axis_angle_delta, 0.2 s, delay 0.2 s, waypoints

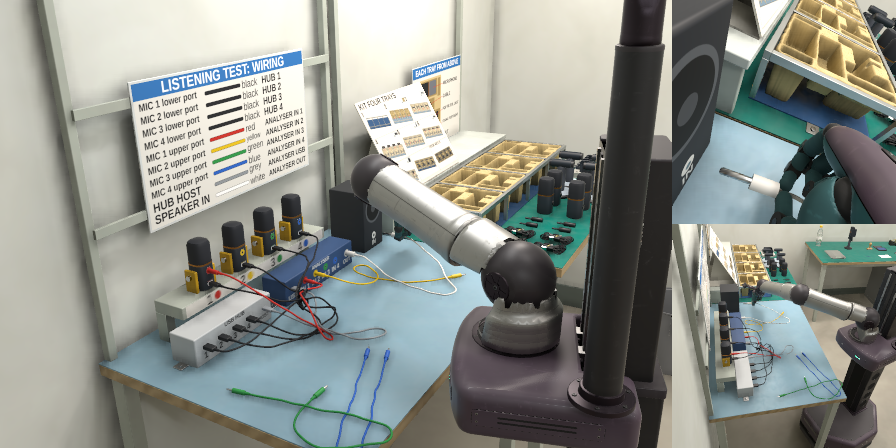R 366 -661 38, 20 -9 -97, -42 -91 0, 0, tips 17 37 106, 19 52 108, 7 45 62, -10 43 55, -22 42 50. Base. Camera 62 1009 729, 26 -90 -35, -96 -27 -4

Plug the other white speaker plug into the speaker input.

position: 2.0 -0.6 -1.1; rotation: 0.57 0.76 -0.32 0.6; thumb: 0.1 0.8 -0.4; index: 0.1 -0.7 -0.4; middle: 0.0 -0.1 0.1; ring: 0.0 0.0 0.0; little: 0.0 0.0 0.0
base: 0.0 0.0 0.0
